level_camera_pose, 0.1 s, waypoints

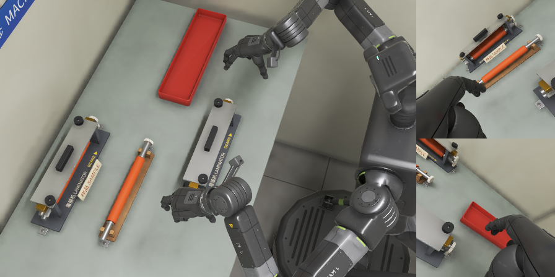R 124 1252 998, 0 100 0, -94 0 34, 96, tips 15 -12 123, 23 106 124, 6 106 125, -10 39 69, -21 38 62. L -32 1267 555, 0 100 0, 94 0 -34, 96, tips 15 12 123, 23 -106 124, 6 -106 125, -10 -40 66, -21 -39 60. Base. Camera 1456, 1 85 52, 100 -1 0
R531813500500600500406500534096t500500500i500500500m500500500r500500500l500500500 L492817389500600500594500466096t500500500i500500500m500500500r500500500l500500500 B500500500

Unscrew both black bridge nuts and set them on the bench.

Ri499500500m499500500r500500499 Li499500500l500500501 B507511501
